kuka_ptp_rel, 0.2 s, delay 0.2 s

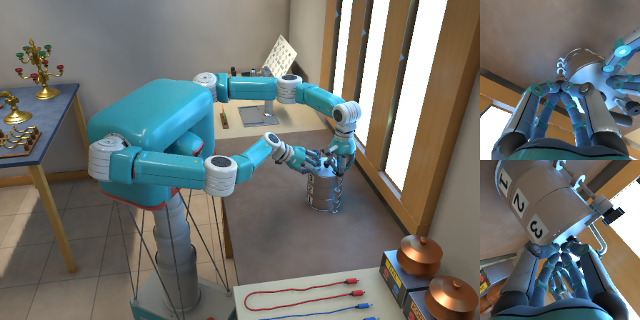R joints 88 -2 -81 71 27 -54 76, 503 237 957, 68 50 -53, 41 33 85, 7, tips 0 -10 123, 10 0 123, 0 10 123, -10 0 124. L joints 84 41 -68 61 -92 93 -119, 591 227 977, 1 0 -100, -92 -40 -1, 9, tips 0 13 124, 10 0 123, 0 -9 123, -10 0 123. Torso joints 436. Base. Camera 798 -953 1761, -38 75 -54, 90 43 -3

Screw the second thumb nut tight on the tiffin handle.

R: GRIP(22.0)
L: PTP_REL {A1 -0.01, A2 -0.01, A3 -0.01, A4 -0.08, A5 0.01, A6 -0.05, A7 -1.77}
L: GRIP(9.9)
L: SET_thumb({thumb_x 0.0, thumb_y -1.0, thumb_z -0.7})
L: SET_middle({middle_x 0.0, middle_y -1.1, middle_z -0.3})
